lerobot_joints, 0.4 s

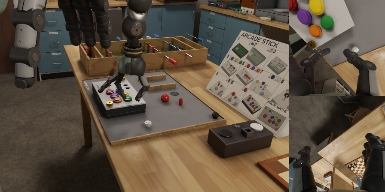R joints -39 139 48 111 -73 32 61, 493 -266 417, 0 0 -100, 0 100 0, 126, tips 0 -75 145, 23 74 147, 0 74 147, -23 74 147. L joints 90 48 -120 113 -63 -9 -29, 425 253 106, -5 0 -100, 100 -3 -5, 31, tips 0 25 145, 23 -102 129, 0 -23 146, -23 -102 129. Torso joints 852. Base. Camera 655 -545 507, -20 88 -44, 97 23 2
{"right_j1.pos": -39.1, "right_j2.pos": 138.9, "right_j3.pos": 48.4, "right_j4.pos": 111.0, "right_j5.pos": -73.2, "right_j6.pos": 32.1, "right_j7.pos": 61.0, "right_grip.pos": 100, "right_thumb_x.pos": 0.0, "right_thumb_y.pos": -75.3, "right_thumb_z.pos": 145.1, "right_index_x.pos": 23.0, "right_index_y.pos": 73.6, "right_index_z.pos": 146.7, "right_middle_x.pos": 0.0, "right_middle_y.pos": 73.6, "right_middle_z.pos": 146.7, "right_ring_x.pos": -23.0, "right_ring_y.pos": 73.6, "right_ring_z.pos": 146.7, "left_j1.pos": 90.2, "left_j2.pos": 47.5, "left_j3.pos": -119.9, "left_j4.pos": 112.5, "left_j5.pos": -63.4, "left_j6.pos": -8.8, "left_j7.pos": -29.0, "left_grip.pos": 24, "left_thumb_x.pos": 0.0, "left_thumb_y.pos": 25.2, "left_thumb_z.pos": 144.5, "left_index_x.pos": 23.0, "left_index_y.pos": -101.9, "left_index_z.pos": 129.5, "left_middle_x.pos": 0.0, "left_middle_y.pos": -23.3, "left_middle_z.pos": 146.3, "left_ring_x.pos": -23.0, "left_ring_y.pos": -102.1, "left_ring_z.pos": 129.1, "t1.pos": 851.9, "forward.pos": 0.0, "left.pos": 0.0, "turn_left.pos": 0.0}

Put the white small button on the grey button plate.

{"right_j1.pos": -39.0, "right_j2.pos": 138.9, "right_j3.pos": 48.5, "right_j4.pos": 111.2, "right_j5.pos": -73.2, "right_j6.pos": 32.2, "right_j7.pos": 61.1, "right_grip.pos": 100, "right_thumb_x.pos": 0.0, "right_thumb_y.pos": -75.3, "right_thumb_z.pos": 145.1, "right_index_x.pos": 23.0, "right_index_y.pos": 73.6, "right_index_z.pos": 146.8, "right_middle_x.pos": 0.0, "right_middle_y.pos": 73.6, "right_middle_z.pos": 146.8, "right_ring_x.pos": -23.0, "right_ring_y.pos": 73.6, "right_ring_z.pos": 146.8, "left_j1.pos": 87.9, "left_j2.pos": 39.5, "left_j3.pos": -116.6, "left_j4.pos": 101.2, "left_j5.pos": -62.7, "left_j6.pos": -7.2, "left_j7.pos": -24.6, "left_grip.pos": 26, "left_thumb_x.pos": 0.0, "left_thumb_y.pos": 26.0, "left_thumb_z.pos": 144.7, "left_index_x.pos": 23.0, "left_index_y.pos": -102.3, "left_index_z.pos": 129.1, "left_middle_x.pos": 0.0, "left_middle_y.pos": -24.0, "left_middle_z.pos": 146.5, "left_ring_x.pos": -23.0, "left_ring_y.pos": -102.8, "left_ring_z.pos": 128.7, "t1.pos": 852.0, "forward.pos": 0.1, "left.pos": 0.0, "turn_left.pos": 0.0}
